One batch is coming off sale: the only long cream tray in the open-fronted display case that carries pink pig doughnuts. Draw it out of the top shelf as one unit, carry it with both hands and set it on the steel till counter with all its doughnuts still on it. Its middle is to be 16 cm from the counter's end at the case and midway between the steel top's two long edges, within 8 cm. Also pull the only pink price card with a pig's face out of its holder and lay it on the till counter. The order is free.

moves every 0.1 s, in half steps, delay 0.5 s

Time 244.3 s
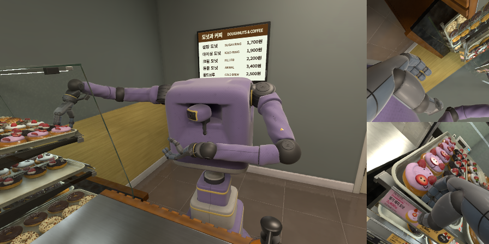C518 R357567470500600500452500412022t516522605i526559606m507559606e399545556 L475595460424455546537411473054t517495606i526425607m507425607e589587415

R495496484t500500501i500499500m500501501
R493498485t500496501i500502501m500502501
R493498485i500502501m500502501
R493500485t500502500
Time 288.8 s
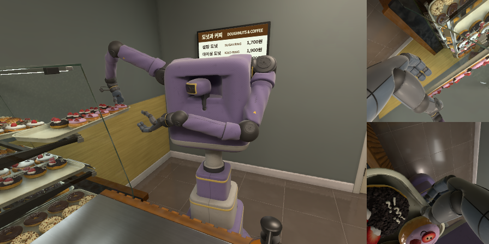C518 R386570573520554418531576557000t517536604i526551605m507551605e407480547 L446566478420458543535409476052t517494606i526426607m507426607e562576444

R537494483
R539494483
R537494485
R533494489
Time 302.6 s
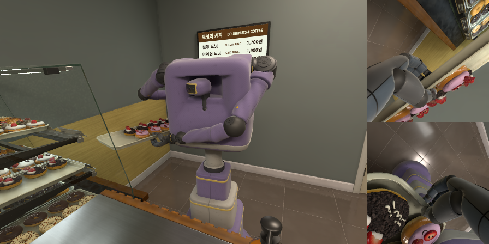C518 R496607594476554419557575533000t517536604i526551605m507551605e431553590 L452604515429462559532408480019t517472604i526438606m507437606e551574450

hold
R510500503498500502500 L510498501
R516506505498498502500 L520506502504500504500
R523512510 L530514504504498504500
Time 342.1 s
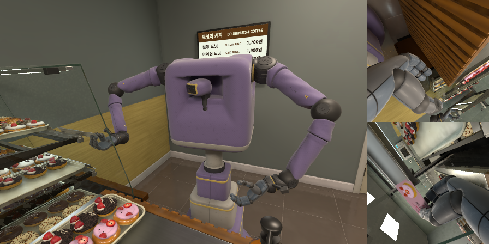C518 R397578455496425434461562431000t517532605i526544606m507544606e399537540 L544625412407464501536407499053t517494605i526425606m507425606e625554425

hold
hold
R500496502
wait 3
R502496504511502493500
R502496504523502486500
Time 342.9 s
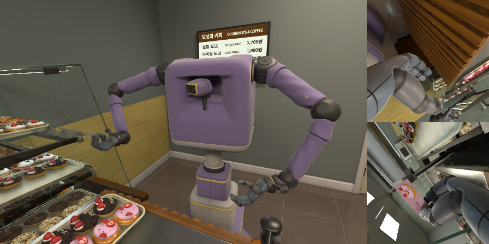C518 R398578454497425434461562431000t517532605i526544606m507544606e399537539 L544625412407464501536407499053t517494605i526425606m507425606e625554425

R502494504529500484500
R502494504531500484500
R502496504527500486500
R498494506519500488500
R494494506511500493500
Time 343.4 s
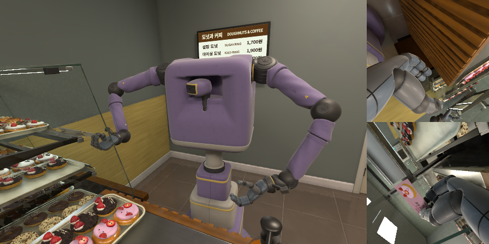C518 R398578454492431428464569438000t517532605i526543606m507544606e398534543 L544625412407464501536407499053t517494605i526425606m507425606e625554425

R491498509
R487498511
R485498511
R487498509
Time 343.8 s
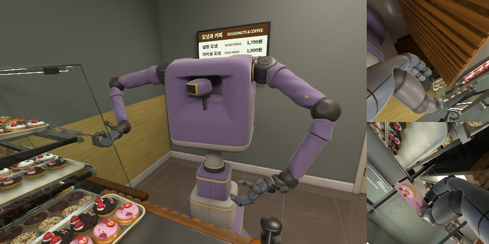C518 R398578455485448416473584453000t517532605i526543606m507543606e399528551 L544625412407464501536407499053t517494605i526425606m507425606e625554425

R489496509t501509497i500495498m500497499
R491496507
R494498504
hold
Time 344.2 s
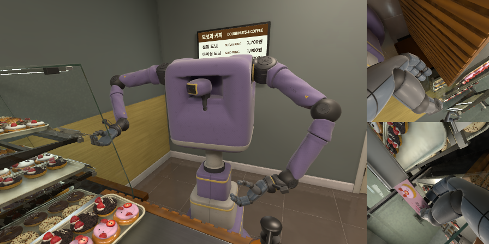C518 R395578456485450415474585454000t517532605i526543606m507543606e399527553 L544625412407464501536407499053t517494605i526425606m507425606e625554425

hold
hold
R508496503
R515496507
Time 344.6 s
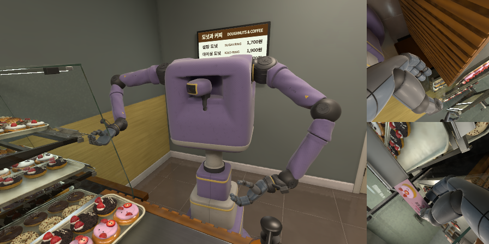C518 R392578457485450415474585454000t517532605i526544607m507544607e399526555 L544625412407464501536407499053t517494605i526425606m507425606e625554425

R519498517
R524502528
R527508534502500498500
R529514536506500496500
R540522545509502493500
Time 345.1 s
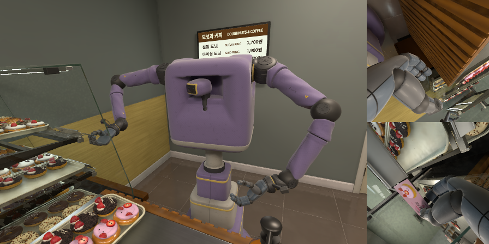C518 R394578458485450415474585454000t517532605i526544607m507544607e399526555 L544625412407464501536407499053t517494605i526425606m507425606e625554425

R551526556511504491500
R563530555513504489500
R568534547515504489500
R570534527519506486500
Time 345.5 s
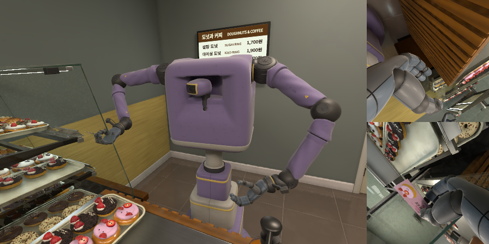C518 R399580465484452414475586456000t517532605i526544607m507544607e400526558 L544625412407464501536407499053t517494605i526425606m507425606e625554425

R573534506521506482500
R571532484521508480500
R570528468519510480500
R571524456519510482500e495550412
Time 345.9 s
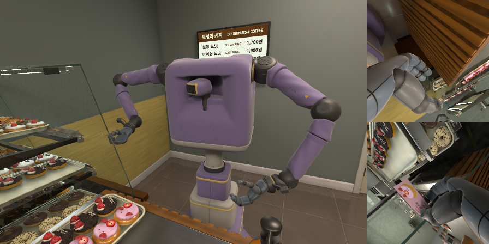C518 R412588476478462410481592466000t517532605i526544607m507544607e401526560 L544625412407464501536407499053t517494605i526425606m507425606e625554425

R570520450519510482500
R568514446519510482500
R568510446519508480500
R564502445519504482500
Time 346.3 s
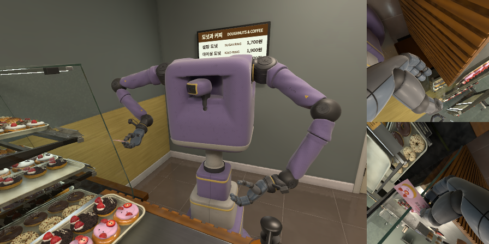C518 R427595473468480407493598482000t517532605i526544607m507544607e400535550 L544625412407464501536407499053t517494605i526425606m507425606e625554425

R562496441521498486500
R559492435523494488500
R555490433523492488500e523490414
R551488432523492488500e524482418
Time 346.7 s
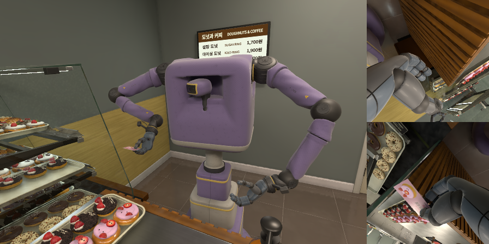C518 R442600461460499408506600496000t517532605i526544607m507544607e401545529 L544625412407464501536407499053t517494605i526425606m507425606e625554425

R549484430523492488500e526480424
R547482430521492486500e528478430
R542480428521492488500
R538476429521492488500
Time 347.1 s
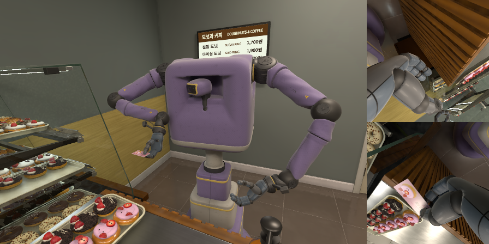C518 R455599447464518408515598513000t517532605i526544607m507544607e406547510 L544625412407464501536407499053t517494605i526425606m507425606e625554425

R536474427521492488500
R532472425519492488500
R528468426519492488500
R526464426519492490500
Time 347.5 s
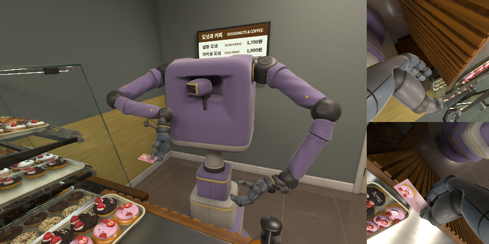C518 R466596430472536411522593530000t517532605i526544607m507544607e413542494 L544625412407464501536407499053t517494605i526425606m507425606e625554425

R524462426519492490500
R520460424517492491500
R518460426517492491500
R514456429517492491500
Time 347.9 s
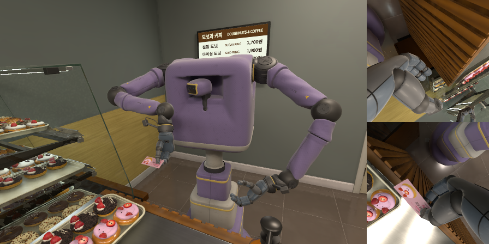C518 R473591413481551416527585546000t517532605i526544607m507544607e420536481 L544625412407464501536407499053t517494605i526425606m507425606e625554425

R511456431515494491500
R508462443511496493500
R505474461508496495500
R500484480504498498500
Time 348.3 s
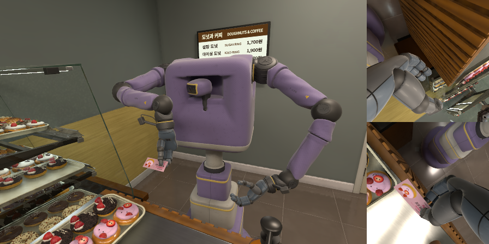C518 R478583396490564424530575559000t517532605i526544607m507544607e432530470 L544625412407464501536407499053t517494605i526425606m507425606e625554425

R498492496
hold
hold
hold
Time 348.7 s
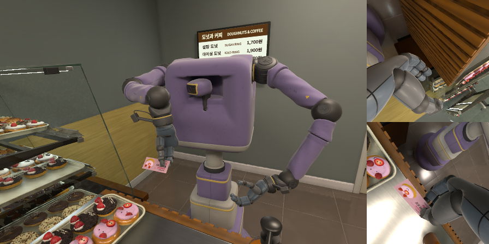C518 R481575383497571430531567567000t517532605i526544607m507544607e446526463 L544625412407464501536407499053t517494605i526425606m507425606e625554425

hold
hold
R496500504
hold
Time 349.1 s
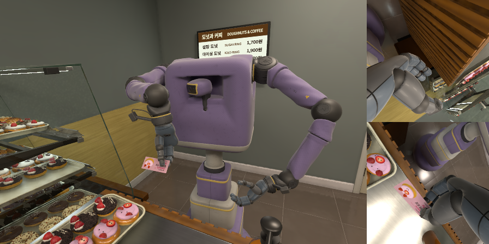C518 R481575382497572430531567568000t517532605i526544607m507544607e447526462 L544625412407464501536407499053t517494605i526425606m507425606e625554425

R498498504
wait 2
R500500504 L498500502
R498508504e504522500 L498508502e500514502
R498522504e504546498 L500520502e504528504
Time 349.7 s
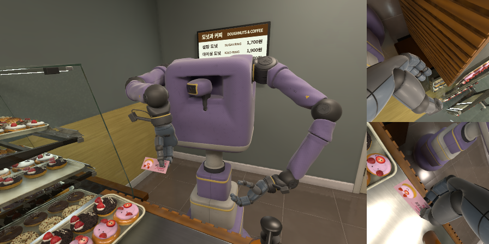C518 R481575382497572430531567568000t517532605i526544607m507544607e447526462 L544625412407464501536407499053t517494605i526425606m507425606e625554425

R498534504e504560498 L500534502e504538502
R500542502e504562498 L500542502e500546500
R500548502e504564498 L500548502e498552500
R498546504e504562496 L498546502e500550500
R498540504500500500500e502554496 L498540504e502544498
R498538504e500552496 L500536502e502542498
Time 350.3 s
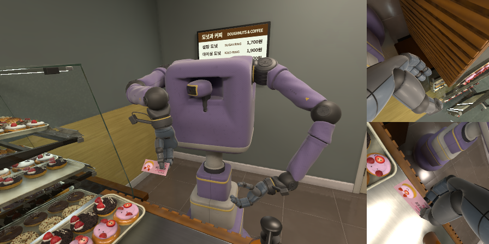C518 R480579382497572431531567568000t517532605i526544607m507544607e447534462 L544629412407464501536407499053t517494605i526425606m507425606e626559425

R498536504e500550496 L500536502e502540498
R498534504e500546496 L498536502e502540498
R498536502e500546494 L498534502e502540496
R500536502e500548494 L500534502e504540496
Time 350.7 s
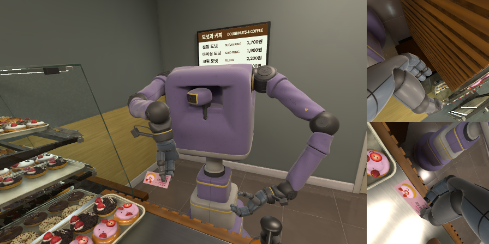C518 R481591382497572431531567568000t517532605i526544607m507544607e447548462 L544641412407464501536407499053t517494605i526425606m507425606e626570426

R500538504e500552494 L500538502e502542496
R498534504e498548494 L500534502e504540496
R498536504e498548494 L498534504e504540496
R498534502e498548494 L498536502e502542496
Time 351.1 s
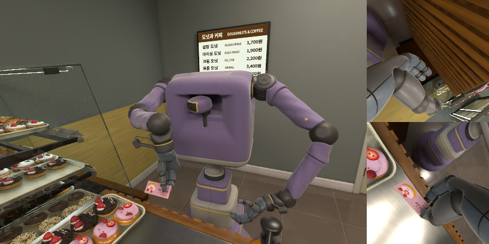C518 R480600382497572431531567568000t517532605i526544607m507544607e446559461 L544650412407464501536407499053t517494605i526425606m507425606e627579425

R498530504e497548492 L500532502e506540496
R500522504e497544492 L500522502e512532495
R500512504e502528494 L500510502e508520497
Re504510498
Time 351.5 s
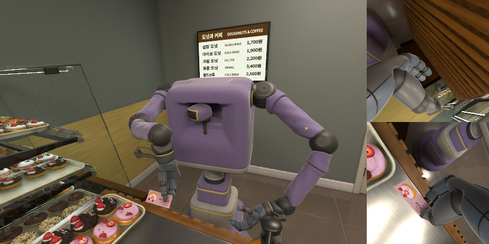C518 R481607382497572431531567568000t517532605i526544607m507544607e445570460 L544657412407464501536407499053t517494605i526425606m507425606e628588425

R498496504
hold
R498500502 L498500502
hold
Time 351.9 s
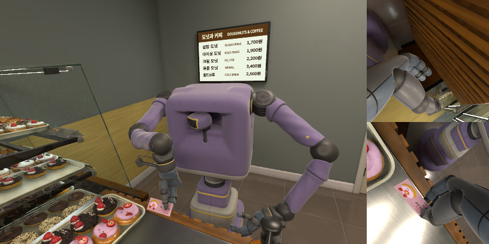C518 R481614382497572431531567568000t517532605i526544607m507544607e444579459 L544664412407464501536407499053t517494605i526425606m507425606e630595424

R498500500
R495504492
R493508483t502509497m500496498
R492512475
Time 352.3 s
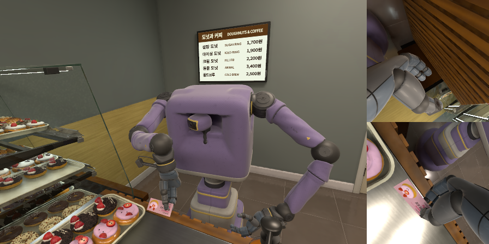C518 R480614382497572430531567568000t517532605i526544607m507544607e444579459 L544664412407464501536407499053t517494605i526425606m507425606e630595424

R489516469
R489516467
R490514473e531480487
R492510481498500500500e523478488
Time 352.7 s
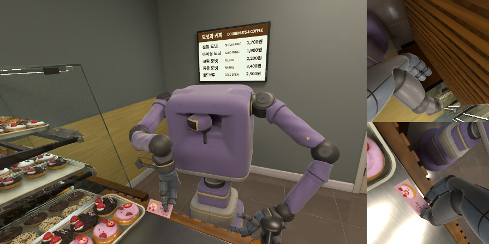C518 R480615381497572431531567568000t517532605i526544607m507544607e446579458 L544664412407464501536407499053t517494605i526425606m507425606e630595424

R493504489
hold
hold
R500498504
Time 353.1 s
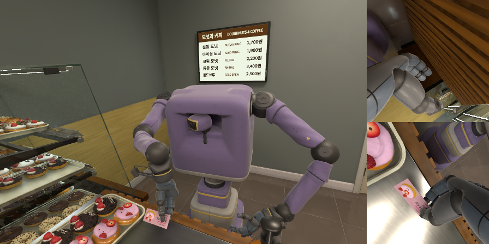C518 R478619373497572431531567568000t517532605i526544607m507544607e452576455 L544664412407464501536407499053t517494605i526425606m507425606e630595424

hold
R500500504
R498504504
R498508504e502496498
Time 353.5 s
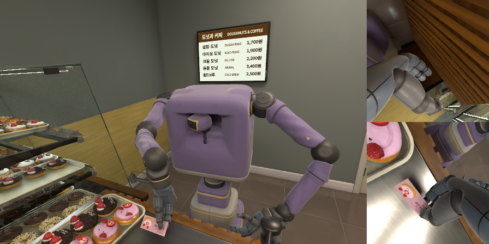C518 R477620370497572430531567567000t517532605i526544607m507544607e454574454 L544664412407464501536407499053t517494605i526425606m507425606e630595424

R498508504e502494498
R498508504e502496498
R500508504e504498498
R498508504e504498498
R498506504e504498500
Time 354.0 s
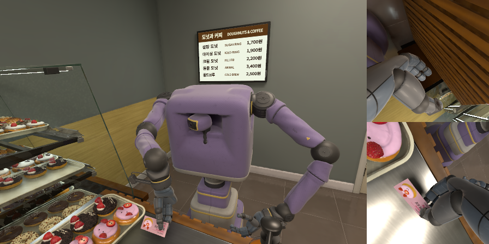C518 R477622371497572430531567568000t517532605i526544607m507544607e454574454 L544664412407464501536407499053t517494605i526425606m507425606e630595424

R498504504e504496498
R500504504e504496498
Re506498498
R498498504
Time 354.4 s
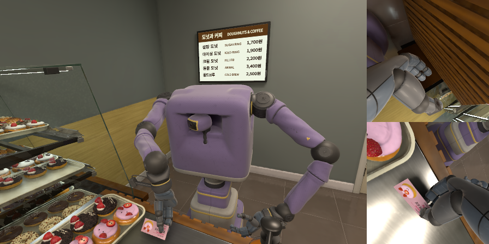C518 R477624370497572430531567567000t517532605i526544607m507544607e453573454 L544664412407464501536407499053t517494605i526425606m507425606e630595424

R498498504
hold
hold
R500498504t500504499i500497499m500498499
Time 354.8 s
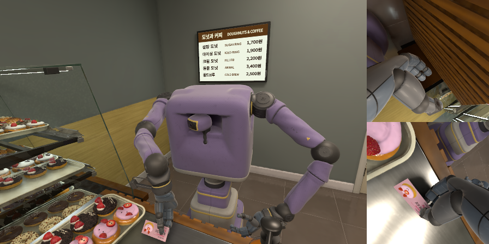C518 R477625370497572430531567567000t517532605i526544607m507544607e453573454 L544664412407464501536407499053t517494605i526425606m507425606e630595424

Rt501500500i500499500m500499500
Rt500498500i500502500m500502500
R498498504t500496500i500504500m500504500
Rt500493500i500512500m500513500
Rt500493500i500510500m500510500
R501496508t500498501e496492500
R503498512t500501500m500503500e492490501
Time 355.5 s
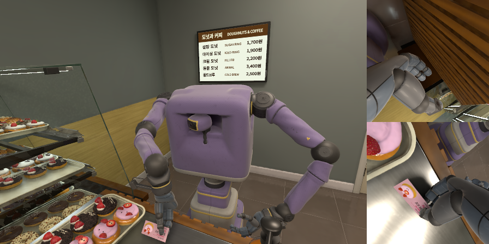C518 R477626370497572430531567567000t517531605i526544607m507544607e453573454 L544664412407464501536407499053t517494605i526425606m507425606e630595424

R503500514i500503500
R505500518
R506498520i500504501
R506496522t500498500i500506501m500503501
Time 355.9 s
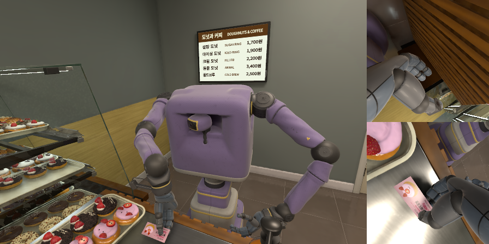C518 R477625370497571430531567567013t517524605i526553606m507553606e453572454 L544664412407464501536407499053t517494605i526425606m507425606e630595424

R510494523i500506501
R510488527t500494500i500510500m500507500
R515476533t500492500i500513500m500507500
R515464539t500494500i500507500
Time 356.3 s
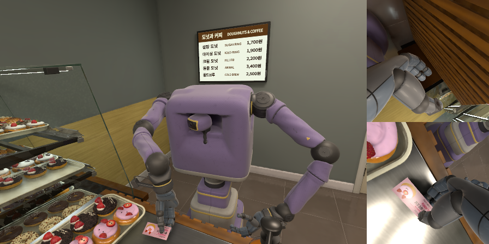C518 R478625373497571430531567567012t517526605i526554606m507554606e449572455 L544664412407464501536407499053t517494605i526425606m507425606e630595424

R520450547t500490500i500509500m500508500
R524442552t500494500i500504500m500503500
R524442554t500489500i500509500m500509500
R522448552
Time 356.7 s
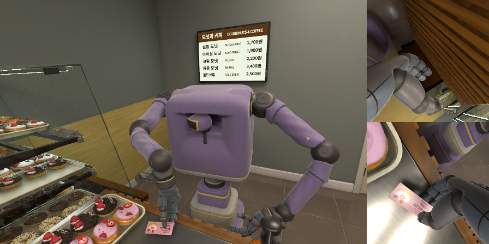C518 R480624378497572430531567568022t517522605i526560606m507560606e444572457 L544664412407464501536407499053t517494605i526425606m507425606e630595424

R519460541e488480503
R514472529
R507486515
R500494506
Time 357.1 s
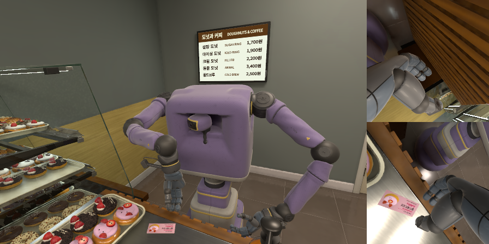C518 R485613388497571430531567567039t517513605i526568606m507568606e437569459 L544664412407464501536407499053t517494605i526425606m507425606e630595424

hold
hold
hold
hold
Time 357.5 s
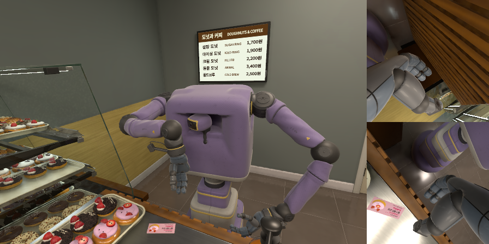C518 R489606396497572430531567567052t517506606i526574606m507574606e435566460 L544664412407464501536407499053t517494605i526425606m507425606e630595424

hold
hold
hold
hold
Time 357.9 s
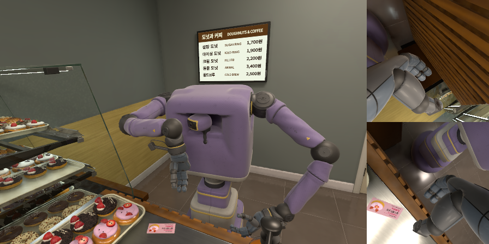C518 R489606396497572430531567568052t517506605i526574606m507574606e435566460 L544664412407464501536407499053t517494605i526425606m507425606e630595424

hold
hold
hold
hold
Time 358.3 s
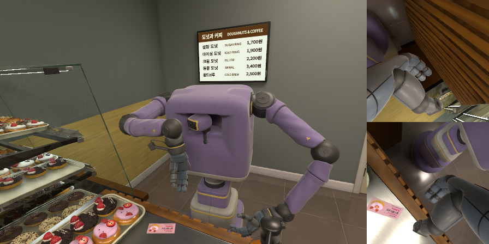C518 R489606396497572430531567568052t517506605i526574606m507574606e435566460 L544664412407464501536407499053t517494605i526425606m507425606e630595424

done
